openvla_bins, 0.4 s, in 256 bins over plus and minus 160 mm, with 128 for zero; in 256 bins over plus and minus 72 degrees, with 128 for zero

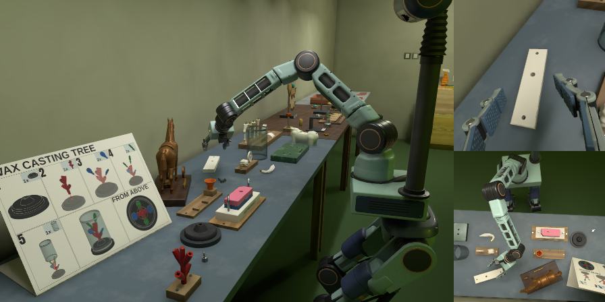R -54 -21 1689, -19 45 87, 96 -10 26, 80. Base. Camera 554, -1 -96 -27

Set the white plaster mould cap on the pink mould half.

120 120 165 127 155 135 150 128 128 128
